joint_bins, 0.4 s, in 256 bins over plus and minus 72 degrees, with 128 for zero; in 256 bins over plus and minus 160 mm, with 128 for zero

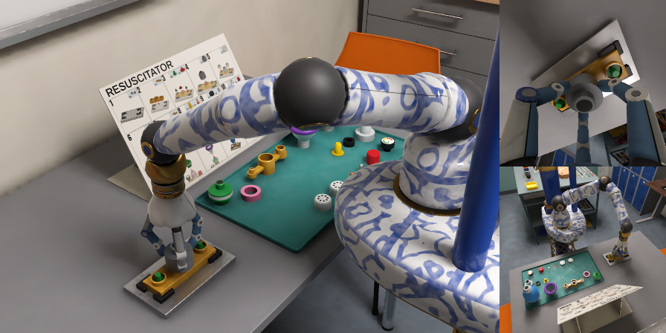R joints -79 65 -57 96 64 57 153, 429 328 67, 0 0 -100, -90 -43 0, 48, tips 0 -30 146, 29 17 146, -28 17 146. Torso joints 522. Base. Camera -248 896 833, 54 -64 -55, -78 -63 -3

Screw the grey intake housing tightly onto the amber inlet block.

128 128 128 128 128 128 128 91 128 102 141 163 147 150 94 147 151 128 128 128 128
